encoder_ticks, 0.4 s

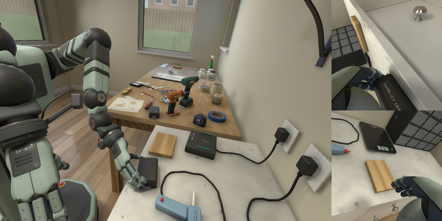R joints 153 31 31 115 59 -6 33, 507 -275 140, 12 23 -97, 63 -77 -11, 81, tips 13 -23 97, 18 101 97, 4 102 98, -10 102 95. L joints 119 -12 41 94 24 35 -78, 582 -83 24, 77 25 -59, -29 96 3, 81, tips 12 9 102, 18 -92 102, 3 -92 103, -10 -93 101. Torso joints 657. Camera 691 -425 416, -14 89 -44, 97 20 10
3788,2405,2399,3357,2717,1984,2421,81,13,-23,97,18,101,97,4,102,98,-10,102,95,3406,1916,2518,3117,2317,2443,1158,81,12,9,102,18,-92,102,3,-92,103,-10,-93,101,657

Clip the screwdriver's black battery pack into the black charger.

3788,2404,2399,3357,2718,1984,2421,81,13,-23,96,18,102,96,4,102,98,-10,102,95,3426,1921,2527,3124,2324,2429,1163,74,13,-10,105,17,-78,106,3,-87,103,-10,-89,102,657
